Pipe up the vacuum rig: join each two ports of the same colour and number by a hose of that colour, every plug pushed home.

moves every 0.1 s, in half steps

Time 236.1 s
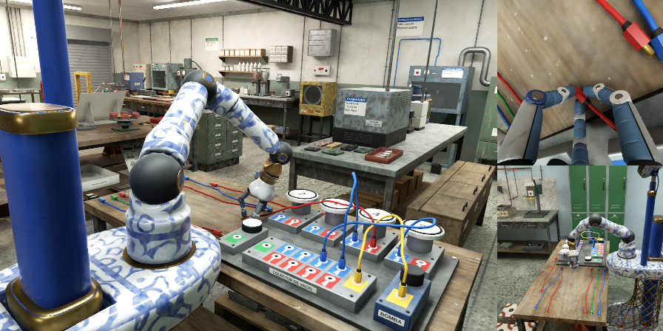C516 R504622532463592513587539470014t500484645i513506645m488507645e465515504

Ri487494493m512494494
R500500500t500510496i483492490m515491491
R500498500i482492490m516491491
R500492500
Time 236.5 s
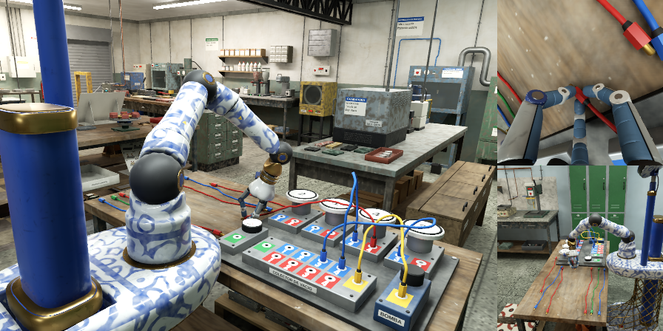C516 R503622532463592513587539470013t500484645i513506645m488506645e465514503

R500484500t500511495
R500478500
R500474500t500508495i483493490m518493490
R500480500t500508496
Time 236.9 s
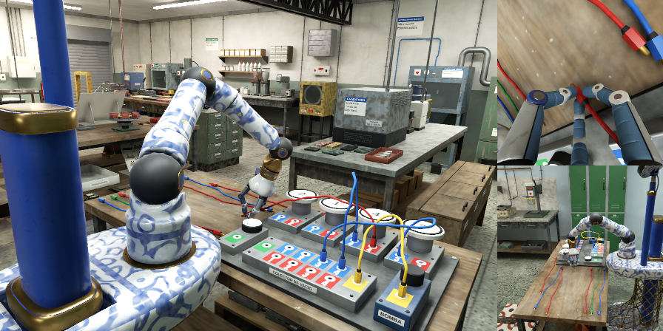C516 R503618532463592513587539470011t500486644i512506645m487506645e464512502

hold
Ri483494490m518494490
Ri482494490
hold
